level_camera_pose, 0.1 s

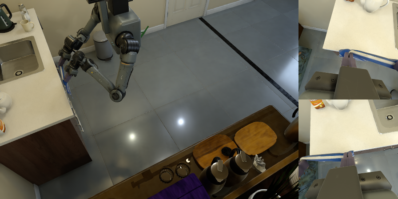R -647 1153 1164, -55 78 -29, -46 1 89, 2. L -573 1163 1020, -55 78 -28, -46 0 89, 2. Base. Camera 2276, 1 81 59, 100 -2 0
R338788541445578471454501589002 L357791505445578472454500589002 B500500500

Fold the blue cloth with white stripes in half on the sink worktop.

R340787542445578471454500589000 L359790506445578471453500588000
